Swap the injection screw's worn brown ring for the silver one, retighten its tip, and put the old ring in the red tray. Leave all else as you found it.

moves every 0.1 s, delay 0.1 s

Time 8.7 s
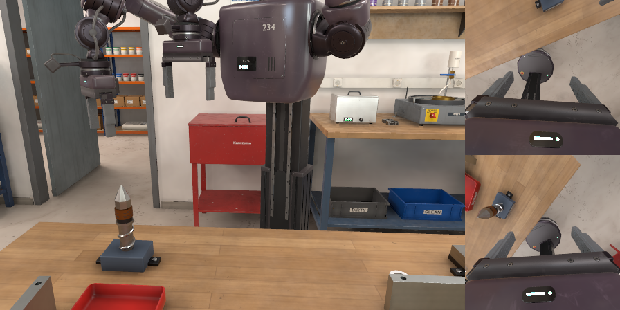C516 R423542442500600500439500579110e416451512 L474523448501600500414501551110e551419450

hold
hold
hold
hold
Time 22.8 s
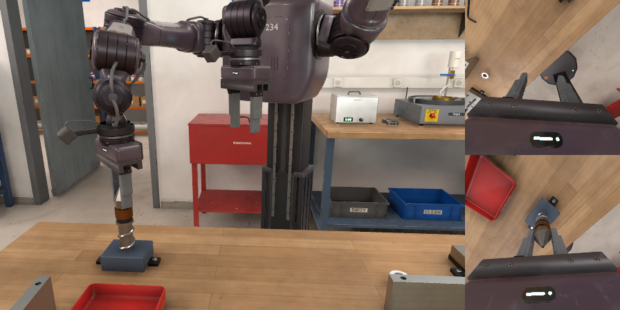C516 R444571404500600501428499570031e432481474 L507536422500600500441500580057e577446409

R501499502500446499500
R501499502500445499500e507487496
R501499502500445499500
R501499502500446500500
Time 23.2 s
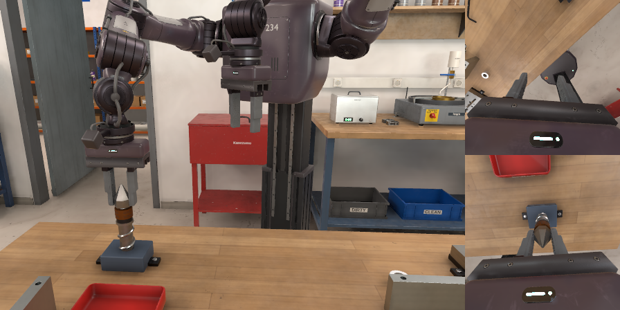C516 R444571404500600500401500483031e434474473 L507536422500600500441500580057e577446409

R501499502500446500500
R500499502501445500500
R500498502501445500500e507495496
R500498502501446500500e504500497
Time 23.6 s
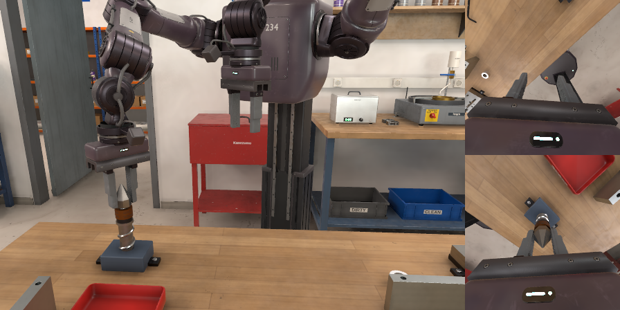C516 R444571404500600500447500415031e436470473 L507536422500600500441500580057e577447409

R500498502501446500500e503503497
R500498502501445500500e504503496
R500498502501446500500e505501496
R500498502501446500500e505500496
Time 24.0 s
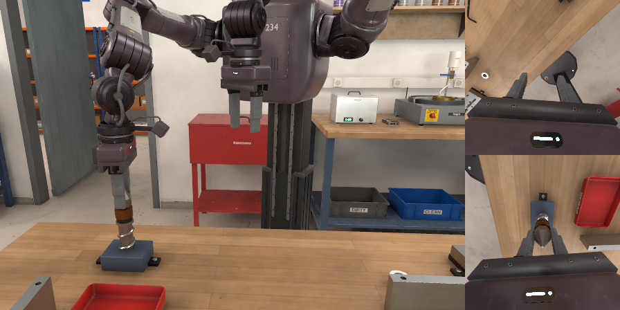C516 R445571404500600500517500401031e435470473 L507536422500600500441500580057e577446409

R500498501501445500500e505502496
R500498501501445500500e505502496
R500498501500446501500e505501496
R500498501500445501500e504500497
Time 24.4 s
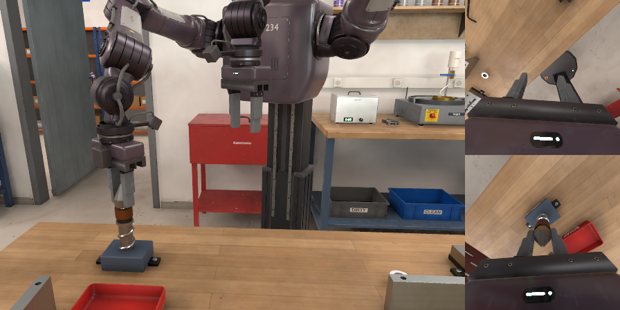C516 R445571404501600500589500455031e436469473 L507536423500600500441500580057e577447410

R500498501500445501500e503502497
R500498501500446501500e502502498
R500498501500446500500e503503497
R500498501500445500500e503501498
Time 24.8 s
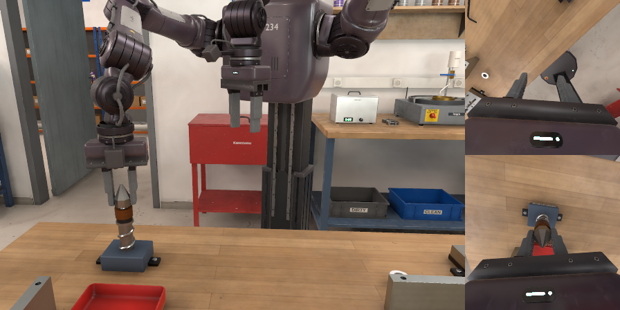C516 R444570404500600500593499536031e436469472 L507536422500600500441500580057e577446409

R501498501500445500500e503500498
R501498501500445500500e503500498
R501497501500445500500
R501497501500445500500
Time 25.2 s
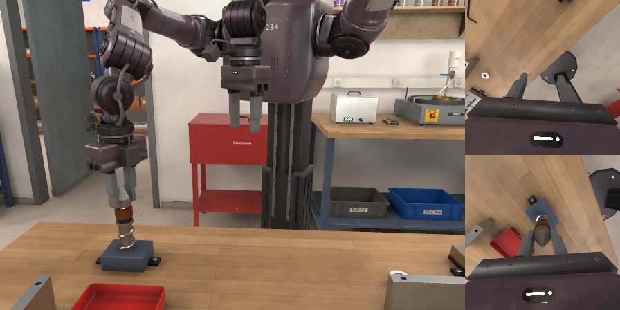C516 R444570404500600500544500590031e436469472 L507536422500600500441500580057e577446409

R501497501500447500500
R501497501500452500500
R501497501500455500500
R501497501500465500511e516486495
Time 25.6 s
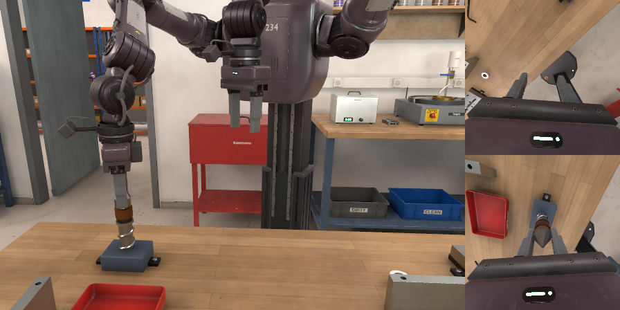C516 R444570404500600500467500594031e440463472 L507536422500600500441500580057e577446409

R500497501500483500500
hold
hold
hold
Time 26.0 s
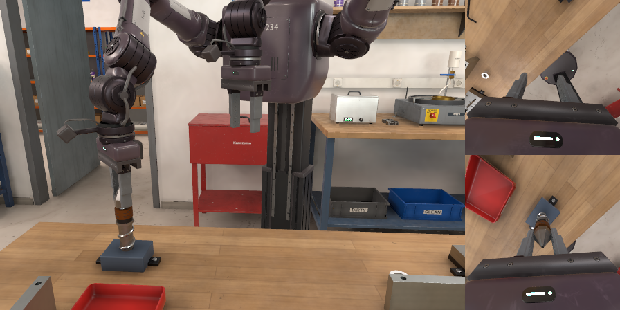C516 R445570403500600500438500579042e444459471 L507536422500600500441500580057e577446409

hold
R500501503500511500500
R501501502500533500500
R501500501500549500500
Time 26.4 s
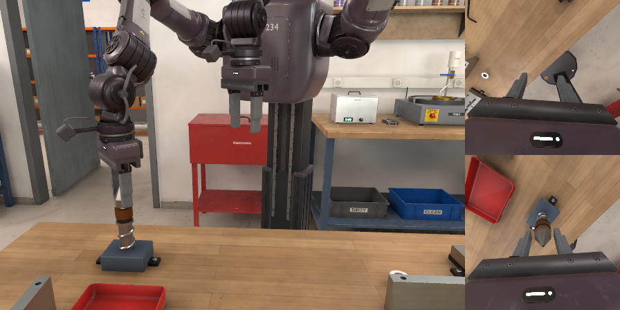C516 R445570404500600500444500583042e443460471 L507536422500600500441500580057e577446409

R500501502500554500500e487523501
R500501502500554500500e485528502
R500500502500554500500
R500499502500554501500
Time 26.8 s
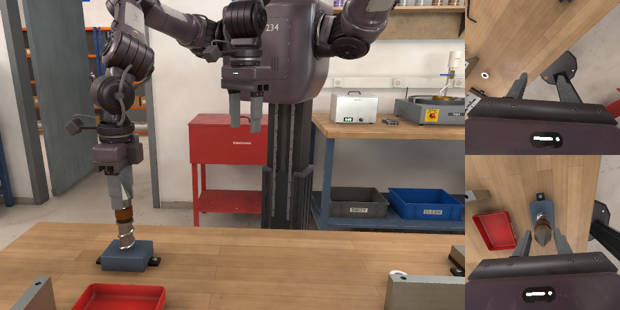C516 R445570404500600500520500598042e437468472 L507536422500600500441500580057e577447409

R501499502500554501500
R501499502499554500500
R501499502499554500500
R500500501500555500500e500512498
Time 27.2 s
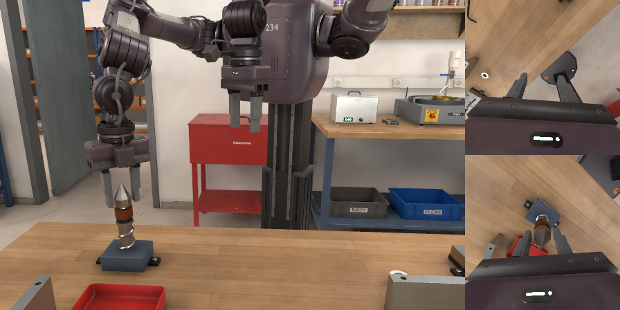C516 R444570404500600500591500542042e433476474 L507536422500600500441500580057e577447410

R500500501500555500500
R501499501500554500500e503504497
R501500502500554500500e502501498
R501498501500554501500e504499497
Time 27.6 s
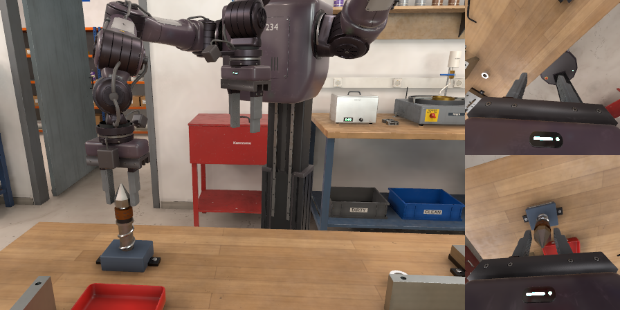C516 R444571404500600500596500470042e433478473 L507536422500600500441500580057e577446409

R500499502500555501500e504500497
R500499502500555500500e502503498
R500499502500554500500e502501498
R500500502500554500500e502501498
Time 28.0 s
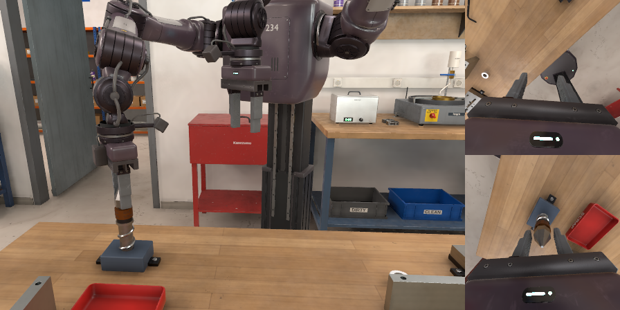C516 R444570404500600501532500405042e433478473 L507536422500600500441500580057e577446409

R501499501500555500500e502503498
R501500502500555500500e502502498
R501499501500554501500e504499497
R500499501500554501500e505501496
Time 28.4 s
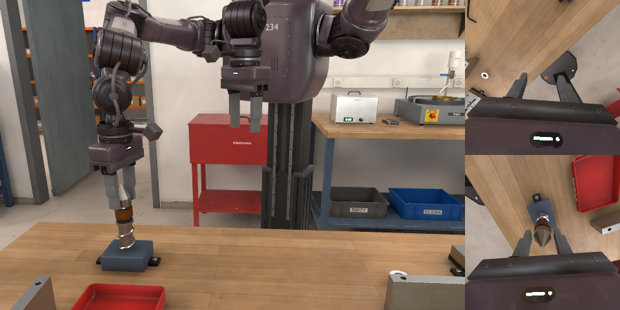C516 R444570404500600500451500413042e433477473 L507536422500600500441500580057e577446409

R501499502500555500500e502503498
R501499502500555500500e502502498
R500500502500554500500e502502498
R500499501500554500500e502502498
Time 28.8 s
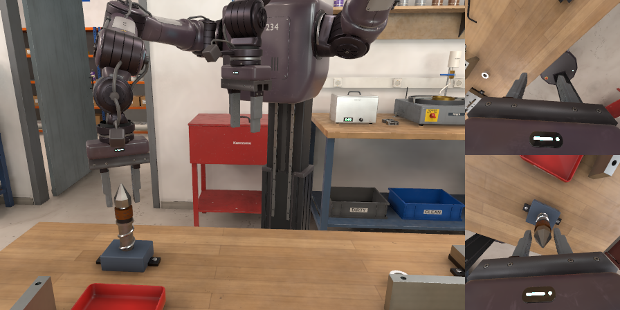C516 R445570404500600501403500478042e433478473 L507536422500600500441500580057e577446409

R500499501500555500500e502502498
R501499502500555500500
R501499502500554501500
R500500502500544500500
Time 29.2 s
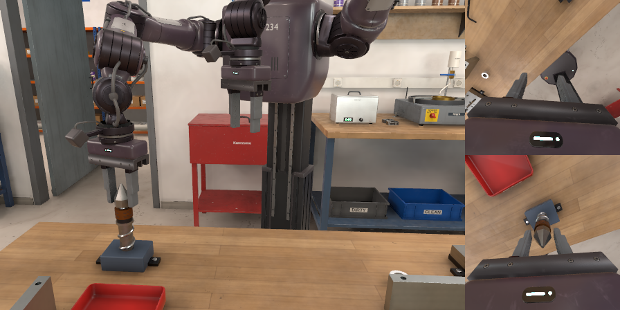C516 R445570404500600500413500549042e433479473 L507536422500600500441500580057e577446409

R500500501499522500500
hold
R501499502500500500500
R501499502500500500460
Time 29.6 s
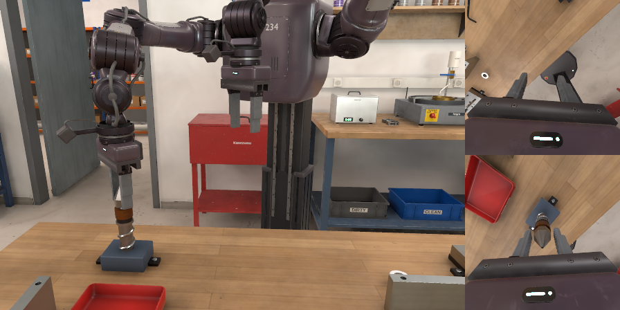C516 R444570404500600500439500579042e432482474 L507536422500600500441500580057e577446409

R501499501500500500460
R501499501500500500460
hold
hold
R500499502500500500466
